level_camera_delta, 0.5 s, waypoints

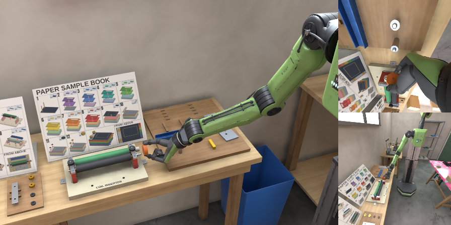R -99 974 1112, -98 8 21, 5 99 -15, 22, tips 16 21 125, 14 71 125, 6 46 62, -10 43 55. Base. Camera 1052, -1 58 81, 100 1 0

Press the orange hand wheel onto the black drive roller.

R496513494500500500485t501521495i503479494m500500499r500500499 B500500500
